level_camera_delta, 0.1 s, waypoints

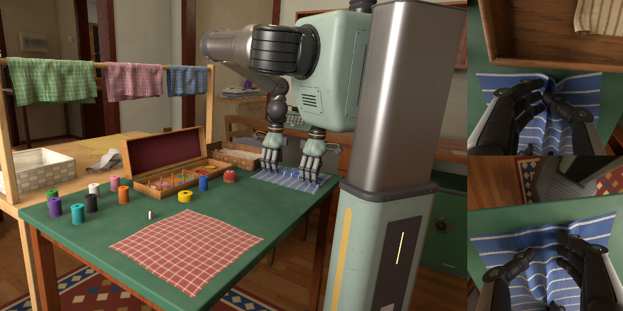R 303 371 1071, -1 100 -2, -59 -3 -81, 33, tips 0 -24 143, 23 26 146, 0 26 146, -23 25 146. L 169 372 1167, -1 100 -2, 59 2 81, 0, tips 0 6 142, 23 -11 145, 0 -12 146, -23 -6 145. Base. Camera 389, 1 27 96, 100 -4 0

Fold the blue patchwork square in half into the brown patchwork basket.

R501503501500500499485t500512497i500493498m500493498r500494498 L501504500500499500499t500495498i500501500m500506499r500501499 B500500500
